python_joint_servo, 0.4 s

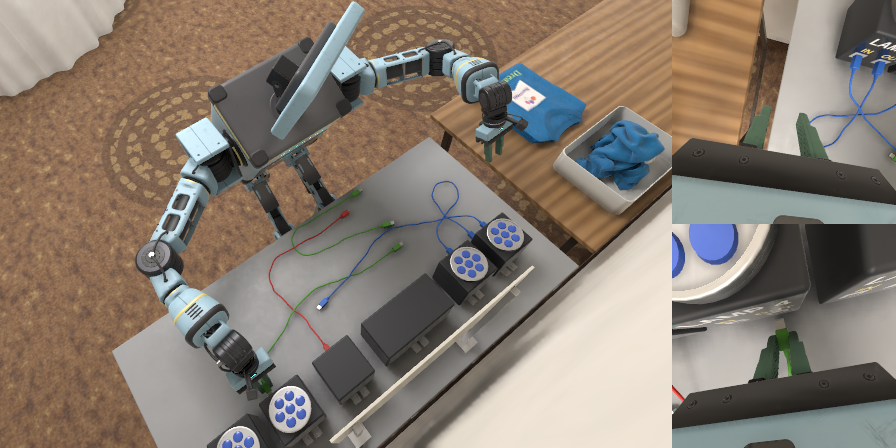R joints 123 58 -91 71 86 -69 14, 657 -484 56, 34 0 -94, 0 -100 0, 15. L joints 119 75 -69 97 84 -88 21, 548 486 162, 34 0 -94, 0 -100 0, 36. Torso joints 311. Base. Camera 917 -373 1233, -40 26 -88, 61 79 -4
right.servo_j([2.140, 1.021, -1.593, 1.237, 1.494, -1.197, 0.238])
right.gripper.move(0.015)
left.servo_j([2.080, 1.312, -1.203, 1.690, 1.462, -1.542, 0.359])
left.gripper.move(0.036)
torso.move(0.311)
base.move(0.000, 0.000, 0.000)

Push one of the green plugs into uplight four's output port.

right.servo_j([2.131, 0.985, -1.585, 1.176, 1.497, -1.189, 0.212])
right.gripper.move(0.000)
